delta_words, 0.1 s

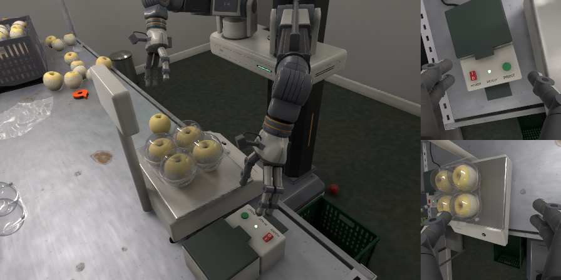R -192 403 855, -4 82 -57, -54 46 71, 108, tips 0 -63 146, 12 63 147, -12 62 146. L 53 512 474, -34 89 -29, -29 20 94, 100, tips 0 60 146, 12 -58 147, -12 -58 147. Camera 681, -5 60 80, 100 8 0

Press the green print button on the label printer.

R right 0 open 1t500500500i500500500m500499500 L right 7 down 8 near 11 tipnear 6 cw 2 tipright 3 open 1t500500500i500500500m500500500
